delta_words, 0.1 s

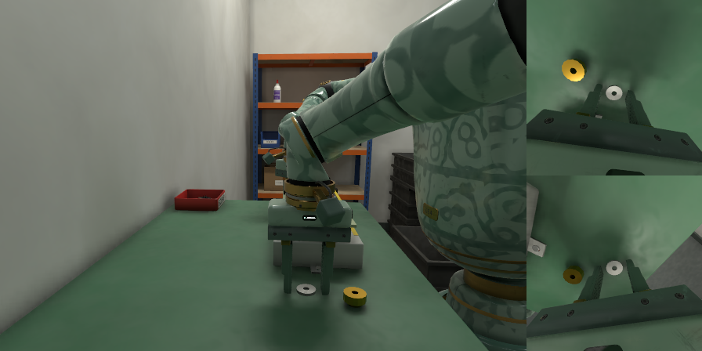R 89 236 915, 1 100 0, -66 0 76, 42. L 63 236 446, 0 100 0, -100 0 7, 42. Base. Camera 249, 0 17 99, 100 0 0

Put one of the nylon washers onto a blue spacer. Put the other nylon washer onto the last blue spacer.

R up 1 tipaway 0 close 20 L right 1 up 1 close 20 B500500500
